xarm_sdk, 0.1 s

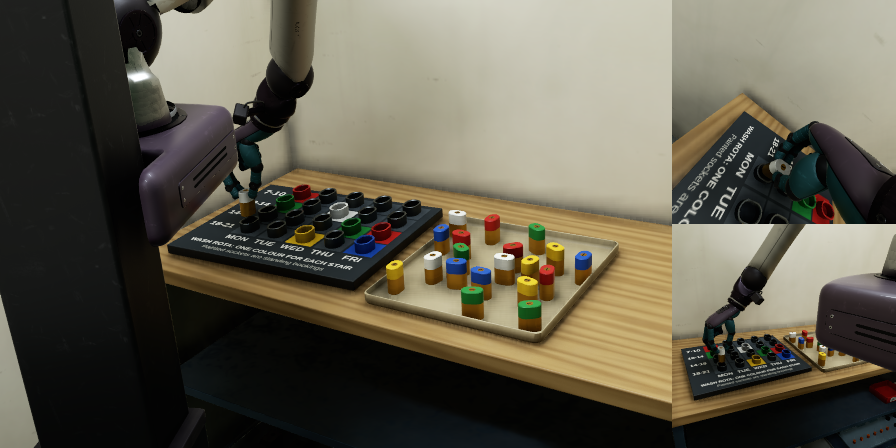R 544 44 94, 0 0 -100, 36 93 0, 15, tips 14 31 124, 24 61 125, 6 62 125, -10 43 56, -22 42 51. Camera -842 -457 629, 90 22 -39, 20 -98 -9
arm.set_servo_cartesian([544.3, 43.7, 93.8, 179.9, 0.0, 159.1])
arm.set_gripper_position(133)
arm.move_thumb(14.4, 31.2, 124.0)
arm.move_index(23.7, 60.7, 125.4)
arm.move_middle(5.6, 61.8, 125.2)
arm.move_ring(-10.2, 43.1, 56.0)
arm.move_little(-21.9, 41.7, 51.1)

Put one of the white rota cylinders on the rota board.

arm.set_servo_cartesian([544.0, 43.2, 89.1, 179.9, 0.0, 159.1])
arm.set_gripper_position(4)
arm.move_thumb(15.0, 42.1, 121.0)
arm.move_index(22.7, 54.8, 123.5)
arm.move_middle(5.5, 56.8, 123.2)
arm.move_ring(-10.4, 43.4, 55.9)
arm.move_little(-21.2, 40.8, 51.8)
